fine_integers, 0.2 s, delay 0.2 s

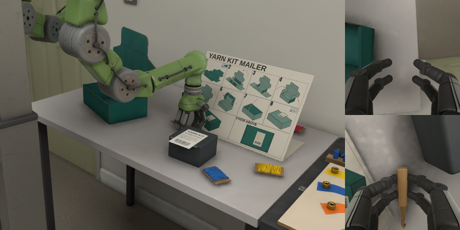R 467 -215 20, 0 0 -100, -98 19 0, 14, tips 18 -15 146, 18 15 146, -18 15 146, -18 -15 146. L 442 390 152, -2 0 -100, 3 100 0, 40, tips 18 28 146, 18 -28 146, -18 -28 146, -18 28 146. Base. Camera -511 -1070 642, 66 64 -40, 71 -70 5
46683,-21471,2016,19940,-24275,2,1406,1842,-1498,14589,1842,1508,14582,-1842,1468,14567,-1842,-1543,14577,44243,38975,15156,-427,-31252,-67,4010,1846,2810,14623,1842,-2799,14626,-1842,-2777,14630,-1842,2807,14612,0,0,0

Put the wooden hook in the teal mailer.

46653,-21449,7588,19933,-24279,-11,0,1842,-354,14128,1842,-181,13892,-1842,-162,13888,-1842,150,13906,44195,38995,15169,-428,-31262,-73,3990,1846,2720,14604,1842,-2829,14621,-1842,-2793,14627,-1842,2826,14610,8,-3,-3
